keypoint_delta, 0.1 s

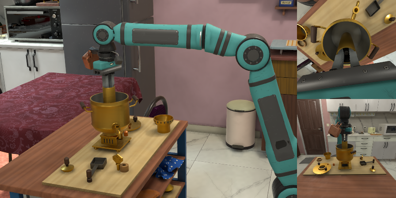R -172 469 1594, -1 100 0, -65 0 -76, 16. Camera 722, -1 31 95, 100 3 0

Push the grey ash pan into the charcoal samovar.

R500494501
